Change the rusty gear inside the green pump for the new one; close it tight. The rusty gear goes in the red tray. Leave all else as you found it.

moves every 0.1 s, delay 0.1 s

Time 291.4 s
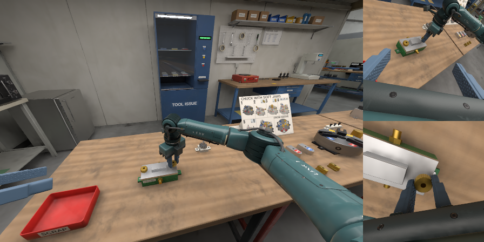C528 R493609350500600499564501577028e561557320 L428556295562539568579467447110e377573195

R499498502501445500500
R499497502501445500500
R498497502501446500500
R499497501501446500500
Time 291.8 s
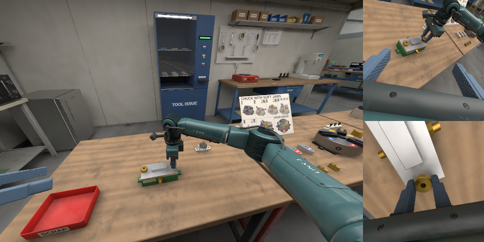C528 R493608351500600499489501599028e561555320 L428556295562539568579467447110e377573194

R499498501501446500500
R500498501500446500500
R500498500500450500500
R500499500500469500500
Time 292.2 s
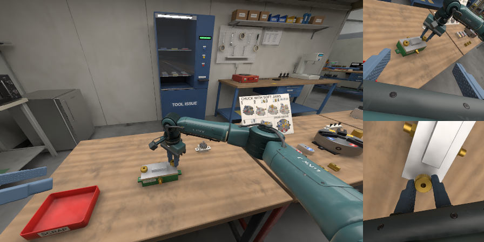C528 R493607351500600500421500562028e561553320 L428556295562539568579467447110e377573194

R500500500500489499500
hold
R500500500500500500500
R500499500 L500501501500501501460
